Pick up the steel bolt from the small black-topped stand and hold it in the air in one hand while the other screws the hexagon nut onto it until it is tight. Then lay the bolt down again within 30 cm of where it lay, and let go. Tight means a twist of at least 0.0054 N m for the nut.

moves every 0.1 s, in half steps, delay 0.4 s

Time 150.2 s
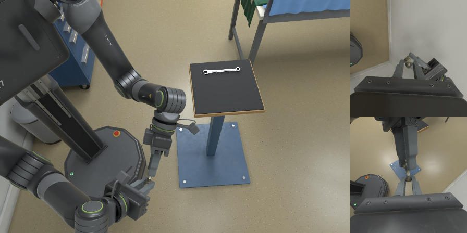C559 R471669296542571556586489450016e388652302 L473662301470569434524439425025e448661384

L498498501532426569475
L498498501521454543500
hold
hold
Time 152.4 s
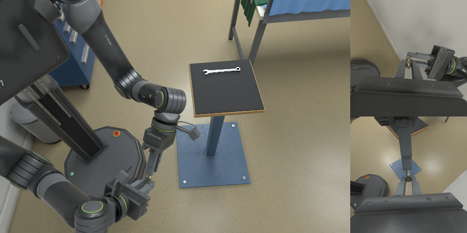C559 R471669296542571556586489450016e388652302 L473662301470569435457429444016e448661384

L498498501465580426500
L498498501465578426500
L498498501465578426500
L496498502465578426500
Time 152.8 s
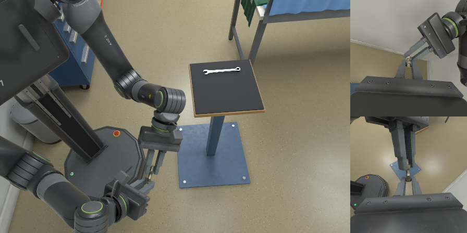C559 R471669296542571556586489450016e388652302 L473662301470569434407463503016e448661384

L496498502465578426500
L497498499466578427500
L497498499466578427500
L498498501465578426500
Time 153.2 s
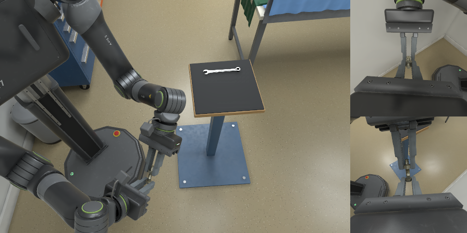C559 R471669296542571556586489450016e388652302 L473662301470569434424524560016e448661384

L496498502465580426500
L496498502468574431510
L498498501479546457509
hold
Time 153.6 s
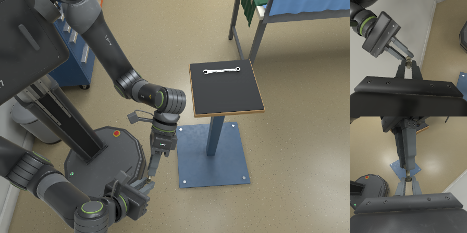C559 R471669296542571556586489450016e388652302 L473662301470569434494567574016e448661384

hold
hold
hold
hold
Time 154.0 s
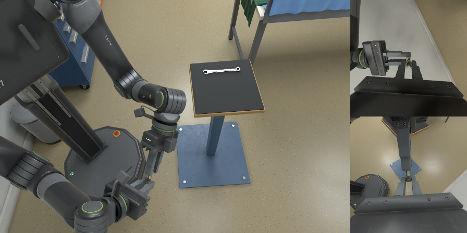C559 R471669296542571556586489450016e388652302 L473662301470569434550570550016e448661384

hold
L496498502516466530500
L496498502530434561500
L496498500534424573500
L497500499535422574500
L498498501535420574500
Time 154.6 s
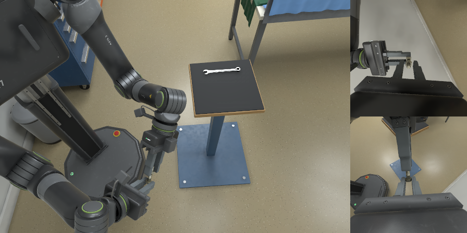C559 R471669296542571556586489450016e388652302 L473662301470569434550570551025e448661384

L498498501535420574500
L498498501534422573500
L498498501534422573500
L496498502535422574500
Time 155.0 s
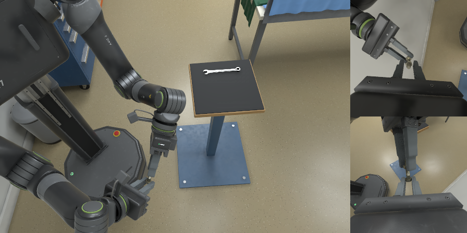C559 R471669296542571556586489450016e388652302 L473662301470569435478561576025e448661384

L496500502535420574500
L498500501534420573500
L497498499534422573500
L497498499535422574500
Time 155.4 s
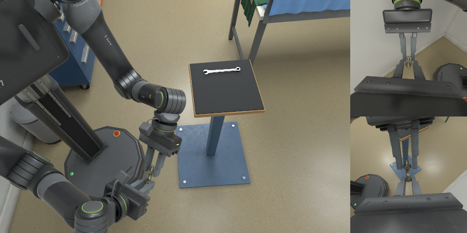C559 R471669296542571556586489450016e388652302 L473662301470570435415511551025e448661384

L498498501535422574500
L498498501534422573500
L496498502535420574500
L496498502535420574500
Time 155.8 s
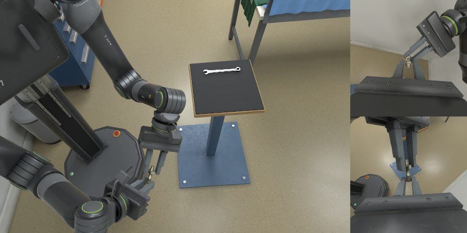C559 R471669296542571556586489450016e388652302 L473662301470569435413453490025e448661384

L498498501535422574500
L497498499534422573500
L498498501534422573500
L496498502535422574500
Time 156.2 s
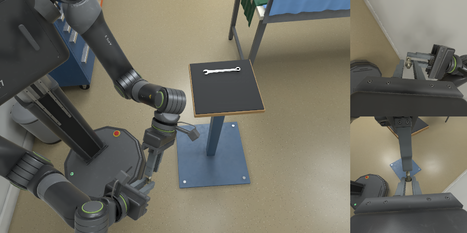C559 R471669296542571556586489450016e388652302 L473662301470569435473428436025e448661384

L498498501535422574500
L497498499535422574500
L498498501532426569475
L498498501520454542500
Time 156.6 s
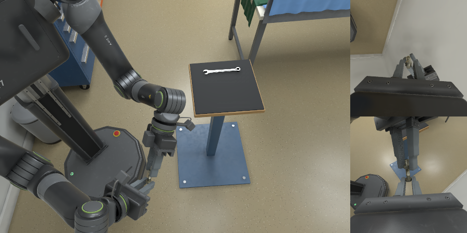C559 R471669296542571556586489450016e388652302 L473662301470569434553455428025e448661384

L496500502507486514500
hold
hold
hold
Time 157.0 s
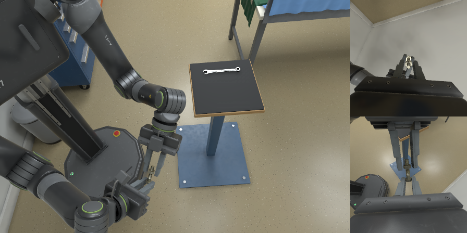C559 R471669296542571556586489450016e388652302 L473662301470569434595513470025e448661384

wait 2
L498498501485532467500
L497498499469566437500
L497498499466578427500
L498498501465578426500
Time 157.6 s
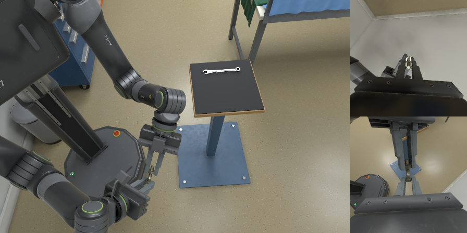C559 R471669296542571556586489450016e388652302 L473662301470569435595519477016e448661384

L498498501465578426500
L496498502465578426500
L496498500465578426500
L496498500465580426500
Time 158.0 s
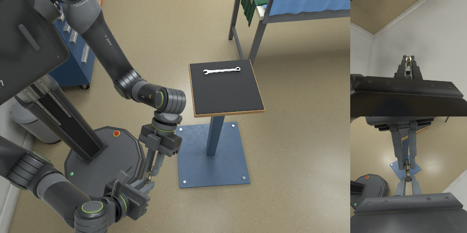C559 R471669296542572556586489450016e388652302 L473662301470569435578478441016e448661384

L498498501465580426500
L498498501465578426500
L498498501466578427500
L496498502466578427500
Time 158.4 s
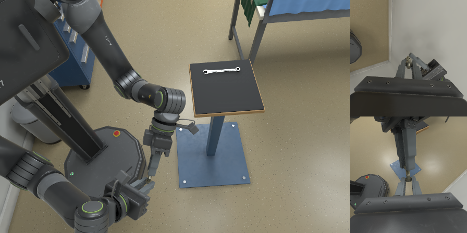C559 R471669296542571556586489450016e388652302 L473662301470569434508433426016e447661384

L496498502465580426500
L496500500465580426500
L497500499465578426500
L498498501465578426500
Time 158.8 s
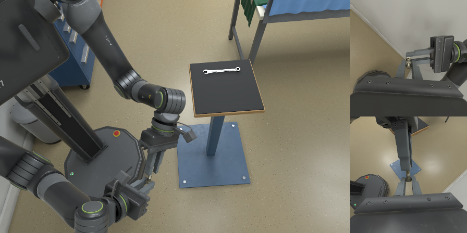C559 R471669296542571556586489450016e388652302 L473662301470569434432436463016e448661384

L498498501465578426500
L498498501465578426500
L498498501465578426500
L498498501467578425500
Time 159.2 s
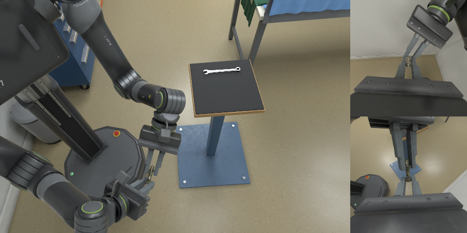C559 R471669296542571556586489450016e388652302 L473662300470569434405485527016e447661384

L498498501467578425500
L497498499465578426500
L497500499465578426500
L498498501468574431510
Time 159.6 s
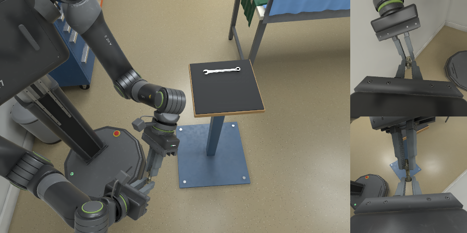C559 R471669296542571556586489450016e388652302 L473662301470569434446544571016e447661384

L498498501481546456509
hold
L496498502499502498500
hold
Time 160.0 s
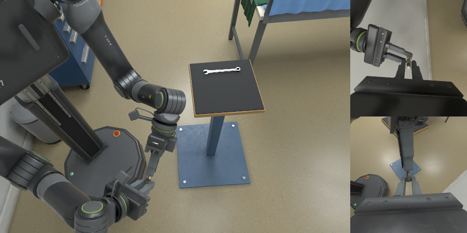C559 R471669296542571556586489450016e388652302 L473662300470569434525572564016e447661384

hold
hold
hold
L497500499514466531500
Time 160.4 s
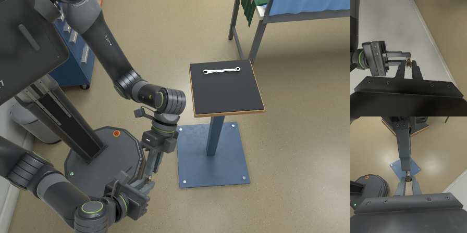C559 R471669296542571556586489450016e388652302 L473662300470569435551570550023e448661384

L497498499529432564500
L498498501534422573500
L498498501534422573500
L496498502535422574500
L496498502535422574500
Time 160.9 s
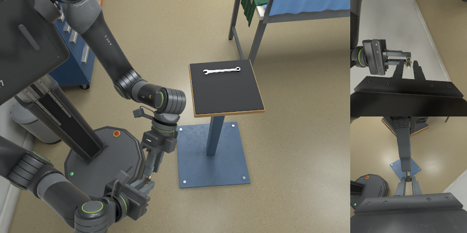C559 R471669296542571556586489450016e388652302 L473662300470569435538572559025e447661384

L498498501535422574500
L498498501534422573500
L498498501534420573500
L497500499535420574500
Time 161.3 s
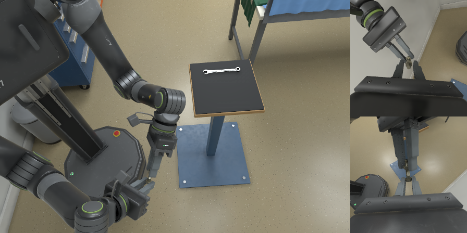C559 R471669296542571556586489450016e388652302 L473662300470569435458552574025e447661384

L497498499535422574500
L498498501535422574500
L496498502535422574500
L496498502534422573500
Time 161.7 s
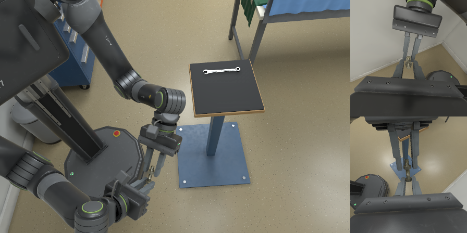C559 R471669296542571556586489450016e388652302 L473662301470569434407495537025e447661384

L498498501534422573500
L498500501535422574500
L498500501535420574500
L498498501535420574500
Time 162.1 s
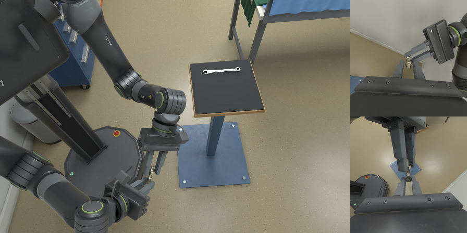C559 R471669296542571556586489450016e388652302 L473662300470569435423441474025e448661384

L496498500535422574500
L497498499534422573500
L498498501535422574500
L496498502535422574500
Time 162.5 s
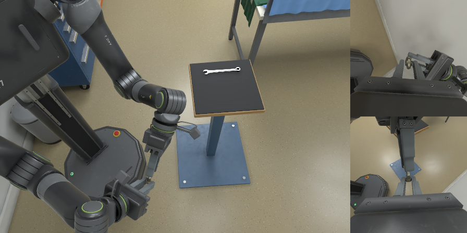C559 R471669296542571556586489450016e388652302 L473662301470569434494430429025e448661384

L498498501535422574500
L498498501532428569475
L498498501520456542500
hold
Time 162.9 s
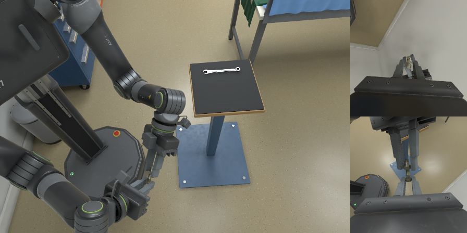C559 R471669296542571556586489450016e388652302 L473662300470569434569468435025e447661384

L496498500501498502500
hold
hold
L498498501
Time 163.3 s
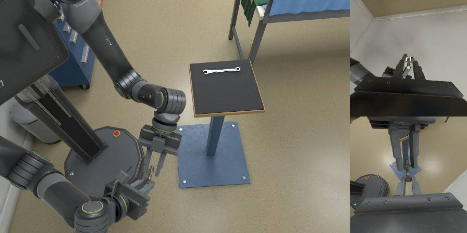C559 R471669296542571556586489450016e388652302 L473662301470569434595519476025e448661384

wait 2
L498498501485534467500
L498498501471568436500
L498498501466576427500
L496500500465576426500
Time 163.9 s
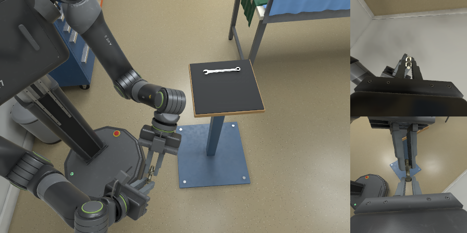C559 R471669296542571556586489450016e388652302 L473662300470569434595520477016e448661384

L496500500465578426500
L498498501465580426500
L498498501465578426500
L498498501465578426500
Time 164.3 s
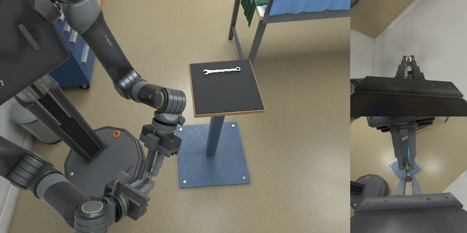C559 R471669296542571556586489450016e388652302 L473662300470569434571471436016e448661384

L496498500465578426500
L497498499465578426500
L497498499465580426500
L498498501465578426500
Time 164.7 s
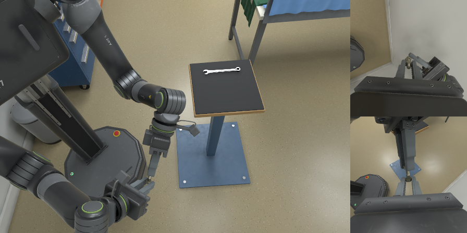C559 R471669296542571556586489450016e388652302 L473662300470569434497431428016e448661384

L498500501465578426500
L496500502465578426500
L496498502465578426500
L497498499465580426500
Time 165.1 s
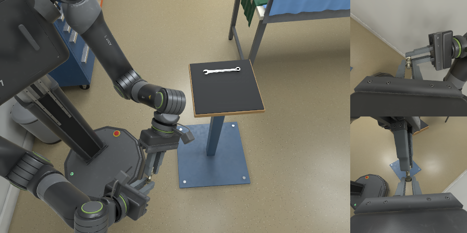C559 R471669296542571556586489449016e388652302 L473662300470569435425440471016e448661384

L497498499465580426500
L498498501465578426500
L498498501465578426500
L496498502465578426500
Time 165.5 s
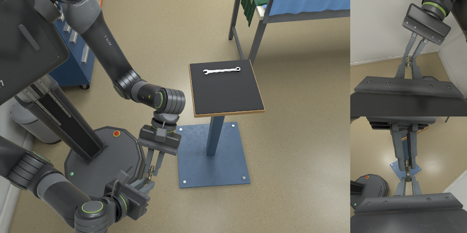C559 R471669296542571556586489450016e388652302 L473662300470569434406493535016e447661384

L498498501465578426500
L497498499465578426500
L497498499467578425500
L498498501468574431510
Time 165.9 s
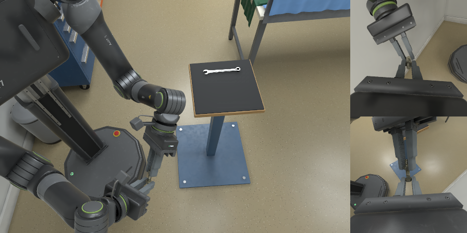C559 R471669296542571556586489450016e388652302 L473662300470569434455550574016e447661384

L498498501480546458509
L498500501494514485500
hold
L496498502500500500500
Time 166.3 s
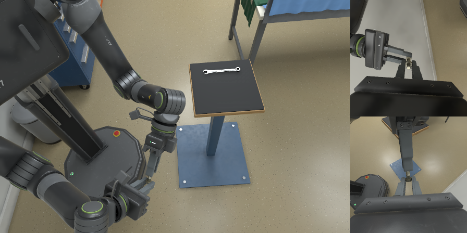C559 R471669296542571556586489450016e388652302 L473662300470569434534572560016e447661384

hold
hold
hold
L497500499514466531500
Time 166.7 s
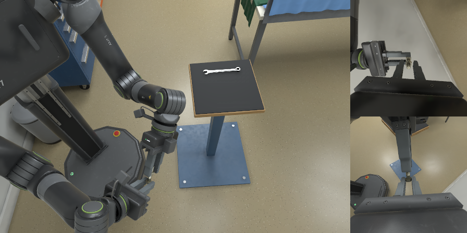C559 R471669296542571556586489450016e388652302 L473662300470569434551570551025e447661384

L497500499529432564500
L498498501535422574500
L498498501535422574500
L498498501534422573500
L496498502534422573500
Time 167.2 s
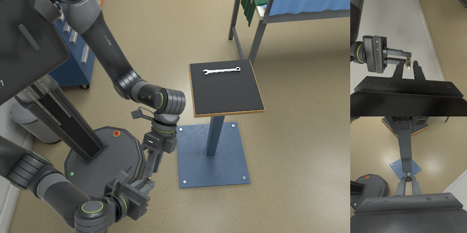C559 R471669296542571556586489450016e388652302 L473662300470569434528572563025e447661384

L496498502535422574500
L498498501535422574500
L498498501535422574500
L497498499534422573500
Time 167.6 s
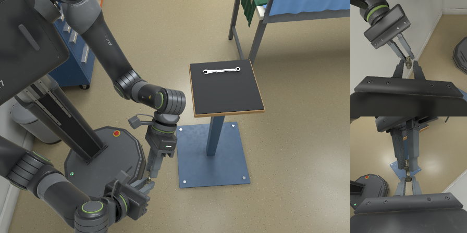C559 R471669296542571556586489450016e388652302 L473662300470569434449546572025e447661384

L497498499534422573500
L496498502535420574500
L496500502535420574500
L498500501535422574500
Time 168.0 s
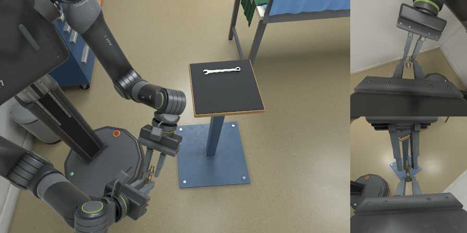C559 R471669296542571556586489450016e388652302 L473662300470569435406487530025e448661384

L498498501534422573500
L498498501534422573500
L496498502535422574500
L498498501535422574500
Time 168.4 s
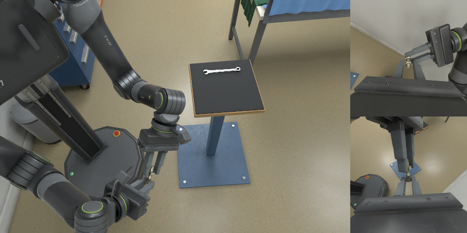C559 R471669296542571556586489450016e388652302 L473662300470569434430437466025e447661384

L497498499535422574500
L498498501535422574500
L498498501535422574500
L498498501535422574500
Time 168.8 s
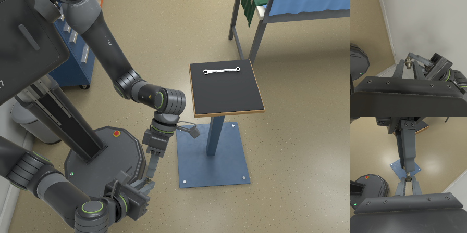C559 R471669296542571556586489450016e388652302 L473662300470569434504432427025e447661384

L496498500535422574500
L496498502534426568475
L498498501520454542500
hold
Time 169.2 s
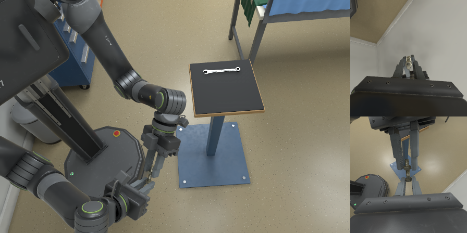C559 R471669296542571556586489450016e388652302 L473662300469569434576476439025e448661384

L498500501501498502500
hold
hold
hold
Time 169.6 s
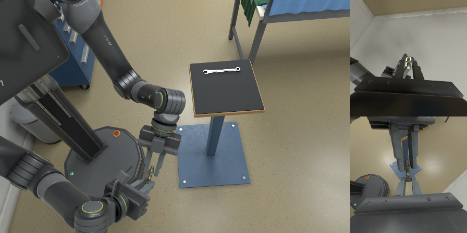C559 R471669296542571556586489450016e388652302 L473662300470569434595519477016e447661384

hold
L496498502485534467500
L496498502471568436500
L498498501466578427500
L497500499465578426500
L497500499465578426500
L496498502465578426500
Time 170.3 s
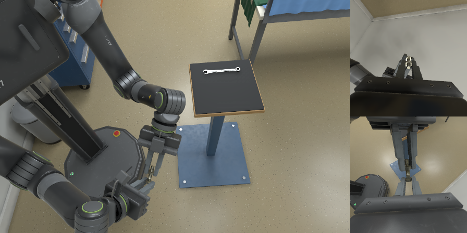C559 R471669296542571556586489450016e388652302 L473662300470569434594508466016e447661384

L498498501467578425500
L498498501465578426500
L497500499465578426500
L497500499465578426500
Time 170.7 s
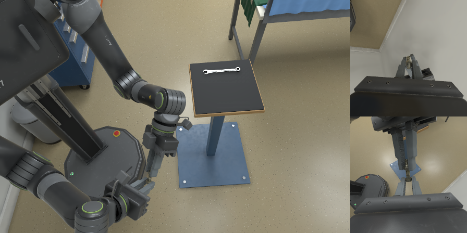C559 R471669296542572556586489450016e388652302 L473662300470569434547451427016e447661384

L498498501465578426500
L498498501465578426500
L498498501465578426500
L497498499464578424500
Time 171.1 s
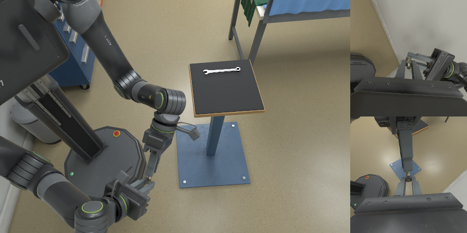C559 R471669296542571556586489449016e388652302 L473662300470569435467428439016e447661384

L497498499465578426500
L497498499465578426500
L497498499465580426500
L498498501465580426500
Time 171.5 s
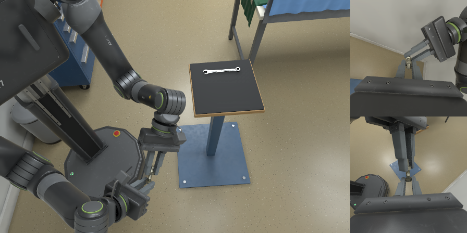C559 R471669296542571556586489450016e388652302 L473662300470569435410456495016e447661384

L498498501465578426500
L496500500465578426500
L496498500465580426500
L496498500465580426500
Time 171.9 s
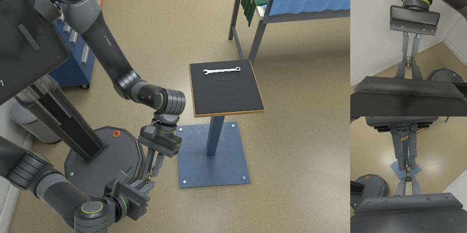C559 R471669296542571556586489450016e388652302 L473662300470570435418516555016e447661384

L498498501465578426500
L498498501468572431510
L498498501480546458509
L496498502493516486500
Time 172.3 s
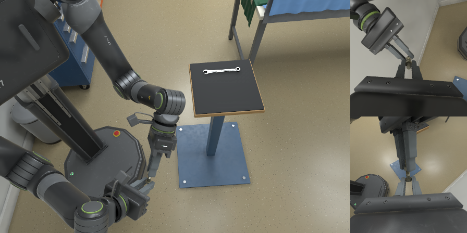C559 R471669296542571556586489450016e388652302 L473662300470569435484564575016e447661384

hold
hold
hold
L497500499
